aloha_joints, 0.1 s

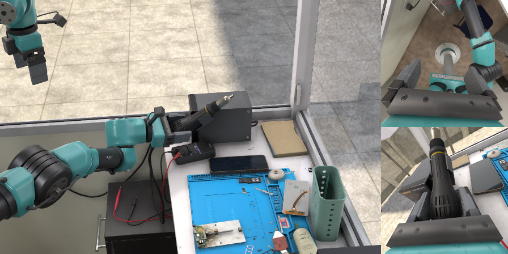R joints -19 94 40 -130 52 144, 938 115 95, 95 -27 -15, -30 -91 -30, 57. L joints -22 20 102 -20 67 31, 550 173 390, 0 0 -100, 0 -100 0, 94. Camera 207 -1037 1010, 46 69 -56, 82 -57 -3
[-0.386, 0.342, 1.784, -0.351, 1.175, 0.548, 1.00, -0.336, 1.636, 0.691, -2.274, 0.910, 2.519, 0.61]

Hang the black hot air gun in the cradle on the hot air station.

[-0.386, 0.342, 1.784, -0.351, 1.175, 0.548, 1.00, -0.335, 1.638, 0.687, -2.279, 0.911, 2.522, 0.51]
